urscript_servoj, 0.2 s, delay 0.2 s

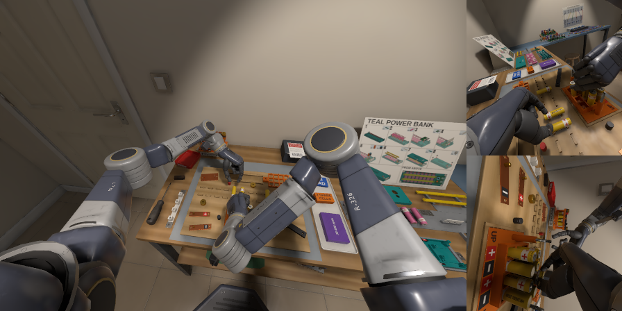R joints -12 93 -127 111 37 -98 80, 401 -10 923, 49 -57 -66, 76 65 1, 5, tips 15 33 124, 16 60 125, 7 45 63, -10 43 56, -22 42 51. L joints 18 77 -90 39 129 -87 -66, 521 59 925, -42 -8 -90, 0 100 -9, 10, tips 15 -29 124, 15 -65 126, 6 -43 74, -10 -40 66, -22 -39 59. Torso joints 593. Base. Camera 117 11 1458, 71 9 -69, 13 -99 0
servoj([-0.2159, 1.6311, -2.2199, 1.9338, 0.6524, -1.7123, 1.3914]) # right
rq_move(242) # right
set_thumb([0.015, 0.033, 0.124]) # right
set_index([0.016, 0.060, 0.125]) # right
set_middle([0.007, 0.045, 0.063]) # right
set_ring([-0.010, 0.043, 0.056]) # right
set_little([-0.022, 0.042, 0.051]) # right
servoj([0.3098, 1.3455, -1.5654, 0.6876, 2.2563, -1.5166, -1.1516]) # left
rq_move(227) # left
set_thumb([0.015, -0.029, 0.124]) # left
set_index([0.015, -0.065, 0.126]) # left
set_middle([0.006, -0.043, 0.074]) # left
set_ring([-0.010, -0.040, 0.066]) # left
set_little([-0.022, -0.039, 0.059]) # left
set_torso([0.593])
set_base([0.000, 0.000, 0.0000])

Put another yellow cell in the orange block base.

servoj([-0.1333, 1.6596, -2.2013, 1.9868, 0.6260, -1.6045, 1.4118]) # right
rq_move(255) # right
set_thumb([0.017, 0.039, 0.122]) # right
set_index([0.017, 0.054, 0.123]) # right
set_ring([-0.011, 0.042, 0.056]) # right
set_little([-0.021, 0.041, 0.052]) # right
servoj([0.3028, 1.3443, -1.5641, 0.6795, 2.2545, -1.5157, -1.1533]) # left
rq_move(226) # left
set_thumb([0.015, -0.030, 0.124]) # left
set_index([0.015, -0.064, 0.126]) # left
set_middle([0.006, -0.044, 0.074]) # left
set_little([-0.021, -0.039, 0.059]) # left
set_base([0.000, 0.000, -0.0002])
